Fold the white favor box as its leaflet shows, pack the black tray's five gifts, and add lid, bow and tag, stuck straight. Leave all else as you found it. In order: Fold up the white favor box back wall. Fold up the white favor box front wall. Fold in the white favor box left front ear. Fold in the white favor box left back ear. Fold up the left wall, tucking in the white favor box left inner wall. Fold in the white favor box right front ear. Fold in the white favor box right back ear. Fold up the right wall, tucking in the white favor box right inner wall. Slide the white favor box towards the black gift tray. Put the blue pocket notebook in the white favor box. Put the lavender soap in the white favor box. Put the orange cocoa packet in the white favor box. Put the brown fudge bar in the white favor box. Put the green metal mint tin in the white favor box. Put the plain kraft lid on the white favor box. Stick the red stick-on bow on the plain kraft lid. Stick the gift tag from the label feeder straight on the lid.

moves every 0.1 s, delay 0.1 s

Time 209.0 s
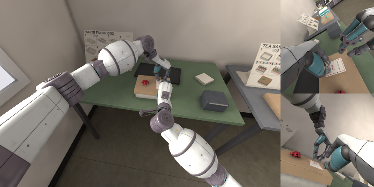C547 R536619375517555582521417551008t521538654i523578655m509554593e603646242 L535624399500600500400500497012t521458653i530424656m506427654e427578326 E500547

R512486484e514495492 L499510489
R512486485e515494493 L499516496
R512487485e514494492 L499517499
R512487484 L500513500
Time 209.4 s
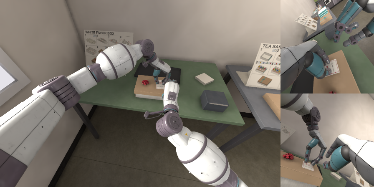C547 R541612368517555582521417551008t521538654i523578655m509554593e609643238 L534628394500600500400500497017t521461653i530424655m506423654e424581324 E500547

R511486484 L500508500
R511488486 L499507500i500499500
R509492491 L499501500
R505495496 L500493500i500498500
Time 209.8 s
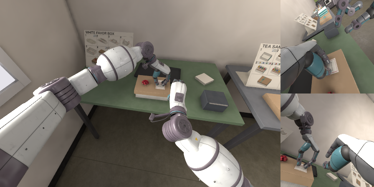C547 R546607361517555582521417551008t521538654i523578655m509554593e615641234 L534629395500600500400500496017t521461653i530424654m506423654e424582324 E500547

L500486497t501500501
R500499499 L499484493i500500501
L497492487i500501500
L498500485i500501500e488501497
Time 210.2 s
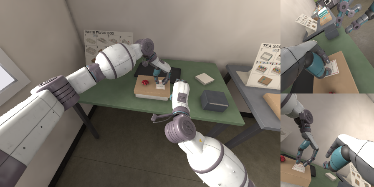C547 R547605359517555582521417551008t521538654i523578655m509554593e616640233 L534625393500600500400500496018t522461654i530422655m506423654e423581324 E500547

L499510490e492503497
L499515496t500500499
L500516499
L500513500
